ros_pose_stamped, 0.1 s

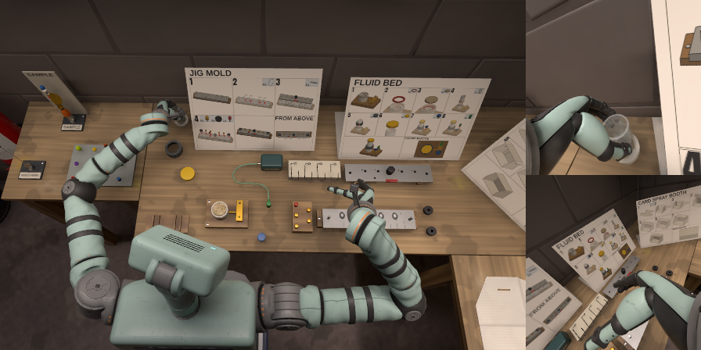R 383 -394 279, 62 50 -60, 32 -87 -39, 81, tips 13 -10 103, 18 89 104, 3 90 105. L 718 124 82, 27 -38 -88, -82 -57 0, 36, tips 12 -14 104, 20 -62 105, 5 -62 105. Base. Camera 43 -186 1187, 38 1 -93, 1 -100 0
right_pose: {position: {x: 0.3826, y: -0.3944, z: 0.2786}, orientation: {x: -0.892, y: -0.077, z: -0.371, w: 0.248}}
right_gripper: {position: 0.0806}
right_thumb: {thumb_x: 0.0126, thumb_y: -0.0103, thumb_z: 0.1033}
right_index: {index_x: 0.0178, index_y: 0.0890, index_z: 0.1043}
right_middle: {middle_x: 0.0034, middle_y: 0.0895, middle_z: 0.1053}
left_pose: {position: {x: 0.7176, y: 0.1239, z: 0.0817}, orientation: {x: 0.860, y: -0.449, z: 0.217, w: 0.111}}
left_gripper: {position: 0.0355}
left_thumb: {thumb_x: 0.0124, thumb_y: -0.0140, thumb_z: 0.1044}
left_index: {index_x: 0.0198, index_y: -0.0619, index_z: 0.1051}
left_middle: {middle_x: 0.0050, middle_y: -0.0624, middle_z: 0.1053}
base: {forward: 0.0000, left: 0.0000, turn_left: 0.000}

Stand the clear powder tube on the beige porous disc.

right_pose: {position: {x: 0.3827, y: -0.3945, z: 0.2786}, orientation: {x: -0.892, y: -0.077, z: -0.371, w: 0.248}}
left_pose: {position: {x: 0.7121, y: 0.1290, z: 0.0889}, orientation: {x: 0.849, y: -0.473, z: 0.217, w: 0.094}}
left_gripper: {position: 0.0206}
left_thumb: {thumb_x: 0.0135, thumb_y: -0.0223, thumb_z: 0.1032}
left_index: {index_x: 0.0193, index_y: -0.0575, index_z: 0.1043}
left_middle: {middle_x: 0.0050, middle_y: -0.0574, middle_z: 0.1033}
base: {forward: 0.0000, left: -0.0001, turn_left: 0.000}
